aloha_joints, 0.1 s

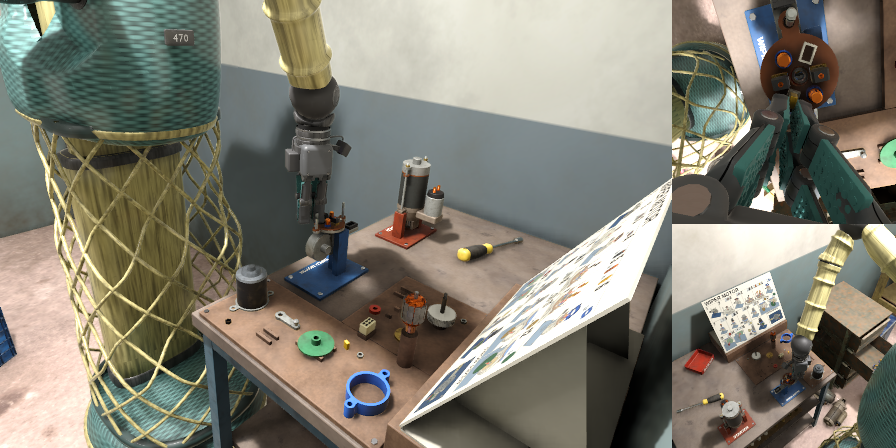R joints 116 -1 41 123 90 35 51, 479 87 143, 0 0 -100, 87 -50 0, 5. Torso joints 821. Base. Camera 1003 -466 490, -57 69 -43, 75 66 6
[2.033, -0.023, 0.714, 2.143, 1.576, 0.614, 0.899, 0.04, 0.821, 0.000, 0.000, 0.000]

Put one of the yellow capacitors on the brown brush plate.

[2.032, -0.023, 0.716, 2.139, 1.593, 0.620, 0.883, 0.13, 0.821, 0.000, 0.000, 0.000]
